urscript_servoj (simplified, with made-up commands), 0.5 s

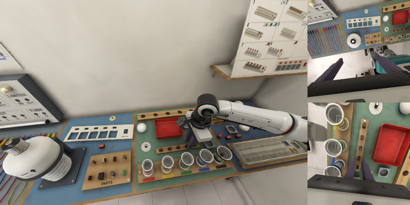R joints 62 51 -75 120 -109 92 153, 376 -204 50, 0 0 -100, 100 5 0, 22. L joints 10 124 31 107 -41 112 -146, 268 350 450, 0 0 -100, 0 -100 0, 128. Torso joints 375. Base. Head -6 43. Camera 152 -8 549, 73 -7 -68, -10 -99 0
right: servoj([1.0756, 0.8917, -1.3049, 2.0894, -1.8957, 1.6105, 2.6744])
right: rq_move(212)
left: servoj([0.1776, 2.1668, 0.5343, 1.8738, -0.7204, 1.9559, -2.5448])
left: rq_move(0)
set_torso([0.375])
set_base([0.000, 0.000, 0.0000])
set_head([-0.1004, 0.7510])

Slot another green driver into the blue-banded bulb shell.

right: servoj([1.0523, 0.8892, -1.3178, 2.0767, -1.9248, 1.5858, 2.6678])
set_base([0.000, 0.000, 0.0003])
